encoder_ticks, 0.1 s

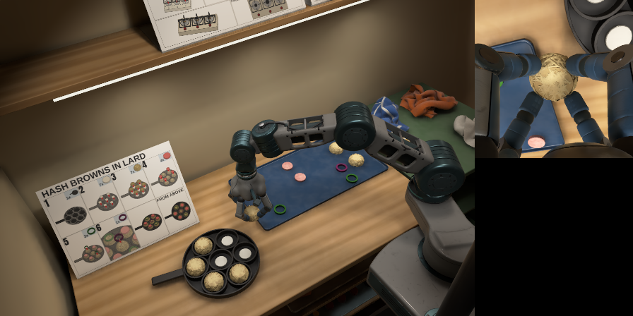R joints 23 -78 51 60 0 70 24, 499 350 100, -1 -1 -100, 85 53 -1, 43, tips 0 -31 156, 31 0 157, 0 31 157, -31 0 157. Torso joints 579. Base. Camera -227 685 1024, 69 -30 -66, -47 -88 -9
2311,1156,2624,2730,2044,2843,2317,43,0,-31,156,31,0,157,0,31,157,-31,0,157,579,0,0,2048

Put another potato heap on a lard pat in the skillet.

2215,1196,2649,2686,2051,2857,2360,28,0,-25,154,19,0,153,0,18,152,-20,0,153,579,0,0,2048
